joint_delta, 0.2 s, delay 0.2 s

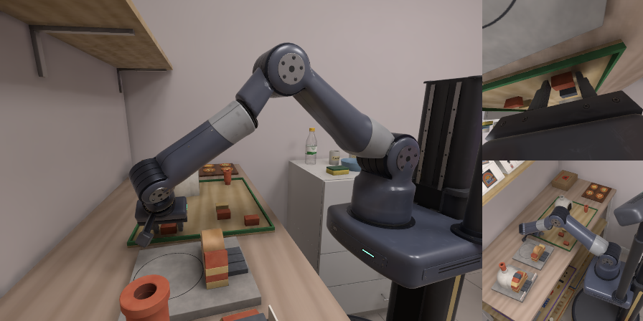R joints 0 63 60 -42 69 -64, 624 -135 25, -7 -62 -78, 99 -11 0, 52. Torso joints 516. Base. Camera 592 465 335, -27 -94 -22, -96 28 -1

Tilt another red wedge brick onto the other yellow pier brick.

R500501498500502499484 B500500500
